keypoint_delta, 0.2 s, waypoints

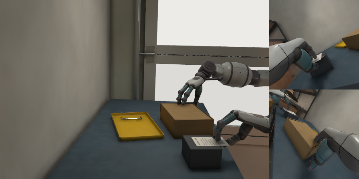R 295 377 1359, -27 93 -25, -68 -37 -64, 111, tips 21 -8 153, 30 123 154, 6 124 155. L 316 371 881, -70 71 -4, 71 71 4, 19, tips 22 -37 153, 30 -77 155, 6 -78 154. Base. Camera 455, 0 22 98, 100 -2 0

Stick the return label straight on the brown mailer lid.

R499506499496493495514510512t500501500i500499500m500491500 L499495500491490499513514501t499494501i500512500m500511500 B499500500
